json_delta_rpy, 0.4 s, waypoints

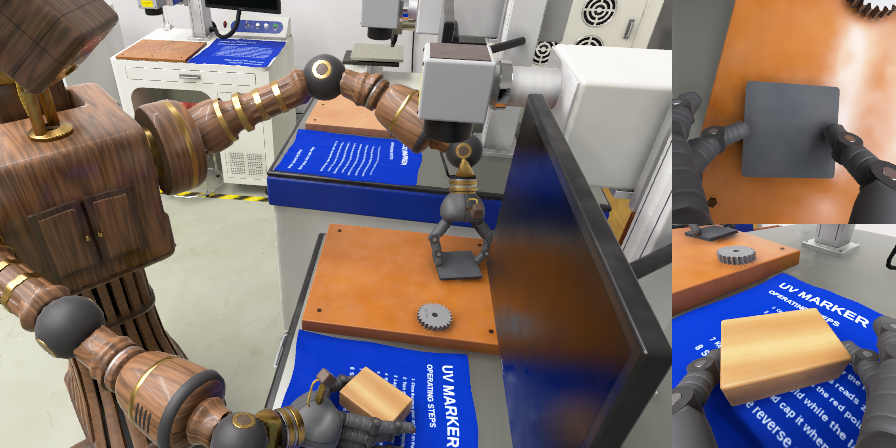R 736 239 -7, 11 93 -34, 99 -7 13, 101, tips 0 -61 145, 23 83 143, 0 57 147, -23 83 143. L 596 621 21, 36 -26 -89, -60 -80 -1, 67, tips 0 47 145, 23 -78 144, 0 -38 141, -23 -81 143. Camera 1080 -113 702, -64 51 -58, 62 79 1

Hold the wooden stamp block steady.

{"right": {"position": {"x": -0.1, "y": -0.1, "z": 0.2}, "rotation": {"roll": 0.0, "pitch": -0.1, "yaw": 0.0}, "grip": 0.68, "thumb": {"thumb_x": 0.0, "thumb_y": 4.8, "thumb_z": 1.2}, "index": {"index_x": 0.0, "index_y": 3.4, "index_z": -2.3}, "middle": {"middle_x": 0.0, "middle_y": -7.6, "middle_z": 1.2}, "ring": {"ring_x": 0.0, "ring_y": 3.4, "ring_z": -2.3}}, "left": {"position": {"x": 0.2, "y": -0.1, "z": 8.7}, "rotation": {"roll": -0.2, "pitch": 0.1, "yaw": 0.0}, "grip": 0.42, "thumb": {"thumb_x": 0.0, "thumb_y": -17.1, "thumb_z": -2.0}, "index": {"index_x": 0.0, "index_y": 0.4, "index_z": 0.2}, "middle": {"middle_x": 0.0, "middle_y": 22.9, "middle_z": -6.9}, "ring": {"ring_x": 0.0, "ring_y": 4.0, "ring_z": 2.0}}}
